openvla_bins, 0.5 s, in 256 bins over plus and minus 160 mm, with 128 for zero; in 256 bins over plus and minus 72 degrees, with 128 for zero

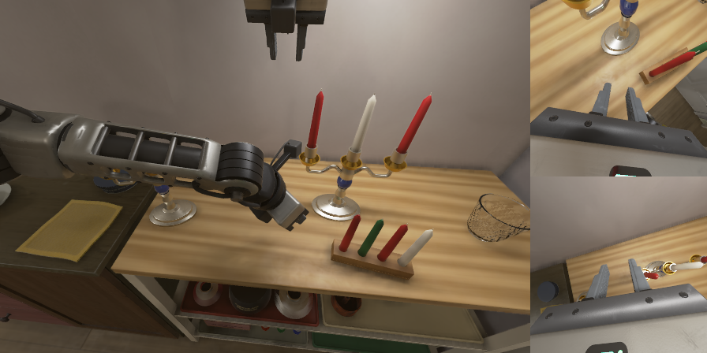R 38 -226 390, 9 24 97, 99 12 -12, 35. L 62 76 457, 46 41 79, 56 56 -61, 27. Base. Head -5 43. Camera 483, 0 -74 -68

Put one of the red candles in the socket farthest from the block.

128 128 128 128 128 128 82 188 119 85 128 152 149 63 128 128 128 128 128
